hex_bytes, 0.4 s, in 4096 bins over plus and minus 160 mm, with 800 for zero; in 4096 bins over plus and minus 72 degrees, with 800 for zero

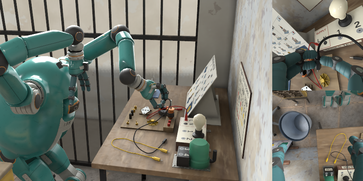R -230 471 1160, 0 100 0, 22 0 98, 126, tips 0 -75 146, 12 74 147, -12 74 147. L 129 585 1353, 73 61 31, -26 66 -70, 5, tips 0 13 129, 12 -9 130, -12 -10 131. Base. Camera 778, 0 37 93, 100 1 0

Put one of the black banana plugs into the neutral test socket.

8008008008008008000008008008008008008008008008008547ADAE596192D50EFFF8007E47F38008117F380081B7F5800800800
